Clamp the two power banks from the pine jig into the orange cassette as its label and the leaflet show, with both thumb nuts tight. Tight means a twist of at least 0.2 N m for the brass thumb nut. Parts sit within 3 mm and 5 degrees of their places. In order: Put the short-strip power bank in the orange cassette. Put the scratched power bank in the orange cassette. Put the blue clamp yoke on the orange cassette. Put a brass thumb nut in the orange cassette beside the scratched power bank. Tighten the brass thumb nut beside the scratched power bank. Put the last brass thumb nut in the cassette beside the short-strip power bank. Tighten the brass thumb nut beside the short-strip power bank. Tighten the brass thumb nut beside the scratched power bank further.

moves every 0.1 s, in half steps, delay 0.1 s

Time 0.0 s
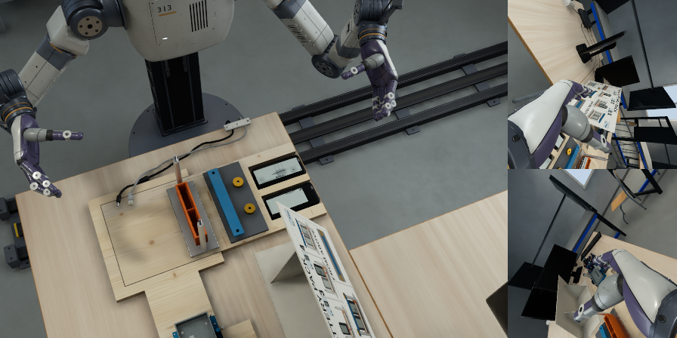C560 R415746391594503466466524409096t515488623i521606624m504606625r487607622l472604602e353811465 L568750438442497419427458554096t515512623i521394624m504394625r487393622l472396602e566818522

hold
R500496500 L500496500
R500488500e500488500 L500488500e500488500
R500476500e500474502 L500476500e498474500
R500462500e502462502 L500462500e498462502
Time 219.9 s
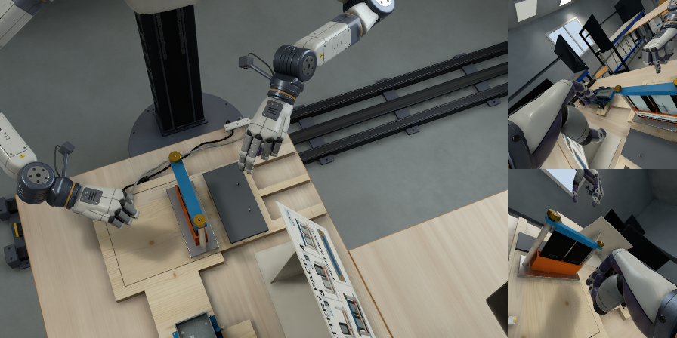C560 R441798386548587492586452484000t521544580i517548625m506544574r490540566l477539560e346746451 L508768407482589458535546581060t515490624i524416625m506416625r490460566l478461560e578755508

done
